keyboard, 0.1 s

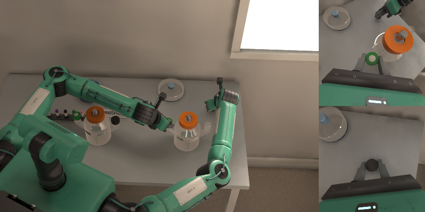R 258 1600 1314, -18 84 51, 94 -1 34, 35. L 50 1509 1150, 46 79 40, 66 0 -75, 36. Base. Camera 1641, 1 77 63, 100 -1 0

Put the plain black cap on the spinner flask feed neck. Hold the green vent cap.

R> d1 r23 s8 i1 e1 l3 x35 L> x3
